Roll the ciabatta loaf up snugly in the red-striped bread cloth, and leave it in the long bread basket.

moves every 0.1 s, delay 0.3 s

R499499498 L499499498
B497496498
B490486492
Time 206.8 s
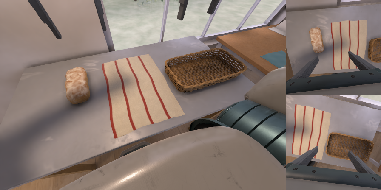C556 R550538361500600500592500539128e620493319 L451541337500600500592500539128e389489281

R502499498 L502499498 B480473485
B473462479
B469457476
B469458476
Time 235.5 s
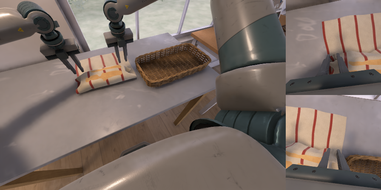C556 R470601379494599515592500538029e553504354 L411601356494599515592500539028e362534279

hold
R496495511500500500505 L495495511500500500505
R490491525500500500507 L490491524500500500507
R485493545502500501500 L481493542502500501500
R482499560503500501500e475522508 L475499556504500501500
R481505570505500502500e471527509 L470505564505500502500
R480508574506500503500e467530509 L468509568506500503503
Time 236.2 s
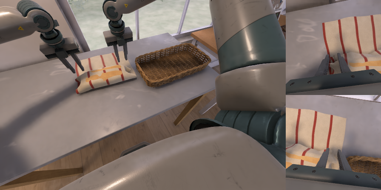C556 R468599384494599515592500538036e550506355 L409599360494599515592500539035e364533282

R481512573507500503500 L468513567507500503500
R483515569507500503503 L470517562507500503500
R487522551506500502500 L478523545506500503500
R492527531 L486527527
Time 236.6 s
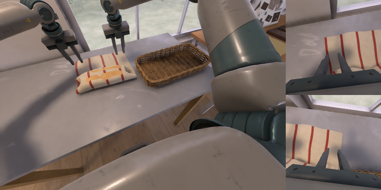C556 R462601405492598518592500538036e542515357 L400601380493598518592500539038e372537290

R497527513 L494526511
R499521504 L498521503502500501497
R498513499 L503513501
R495506497501500500486 L506507501500500500489
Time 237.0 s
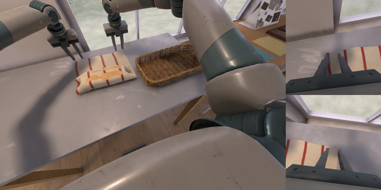C556 R459609420491597523592500538039e535524359 L394609394491597523592500539038e378542295

R493502496 L508502502
R493502496500500500490 L508502503500500500490
R493502496500500500490 L508502503500500500490
R494502496500500500490 L507502503500500500497
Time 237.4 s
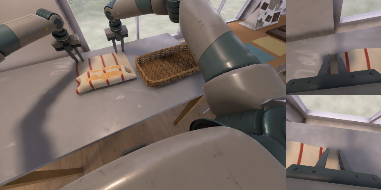C556 R457613421490597524592500538024e533526360 L394613395490597524592500539024e379544296

R495502497 L506502501
hold
hold
R500502498500500500494 L502502499500500500494
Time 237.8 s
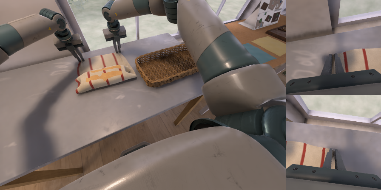C556 R455613420490597524592500538012e532526359 L396613396490596524592500539012e380544298

R500502498500500500494 L501502500500500500494
L501502500
hold
L501502499
